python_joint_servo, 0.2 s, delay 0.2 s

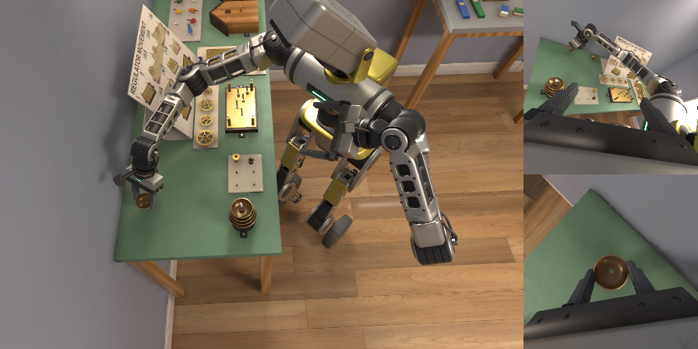R joints 63 39 -61 69 -118 68 11, 626 -272 59, 41 10 -91, 24 -97 0, 57. L joints 72 50 -16 144 -69 76 46, 249 68 406, 23 -85 -47, -84 -42 34, 110. Torso joints 411. Base. Camera 689 332 1118, -33 -33 -88, -70 72 -1
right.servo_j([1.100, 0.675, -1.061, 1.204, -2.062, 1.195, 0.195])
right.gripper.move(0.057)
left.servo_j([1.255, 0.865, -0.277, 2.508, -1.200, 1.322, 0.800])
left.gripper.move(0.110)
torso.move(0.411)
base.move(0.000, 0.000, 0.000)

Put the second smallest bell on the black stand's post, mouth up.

right.servo_j([1.108, 0.716, -1.065, 1.458, -2.046, 1.294, 0.262])
right.gripper.move(0.047)
left.servo_j([1.254, 0.866, -0.276, 2.508, -1.199, 1.322, 0.800])
